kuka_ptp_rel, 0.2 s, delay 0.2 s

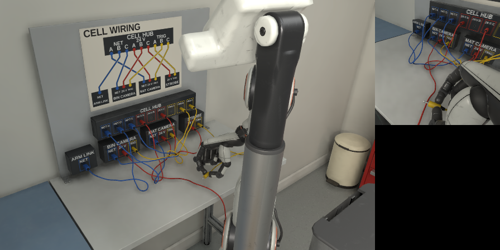R joints 52 12 119 26 79 -109, 424 -191 41, -12 42 -90, 96 27 0, 0, tips 24 51 154, 26 79 157, 9 63 90, -14 60 80, -31 60 73. Torso joints 429. Base. Camera -288 468 772, 69 -55 -47, -62 -79 1

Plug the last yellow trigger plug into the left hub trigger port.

PTP_REL {A1 -0.01, A2 0.14, A3 -0.10, A4 0.03, A5 -0.03, A6 -0.01}
